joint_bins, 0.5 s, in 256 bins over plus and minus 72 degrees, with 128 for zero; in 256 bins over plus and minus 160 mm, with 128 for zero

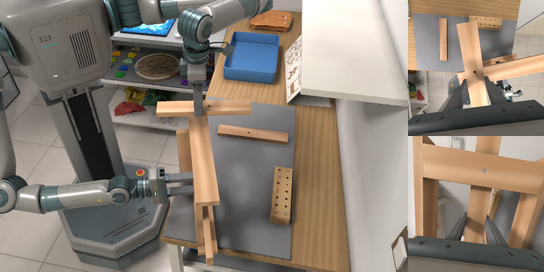R joints 37 17 -68 92 26 -3 -76, 620 193 949, 45 90 0, 0 0 -100, 50. L joints 104 51 -88 121 -76 98 129, 501 251 1146, 0 1 -100, 85 -52 -1, 50. Torso joints 771. Base. Camera 1185 -159 1818, -60 37 -71, 54 84 -1

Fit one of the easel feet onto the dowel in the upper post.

128 128 128 128 128 128 128 79 129 126 129 128 130 128 134 78 128 128 128 128
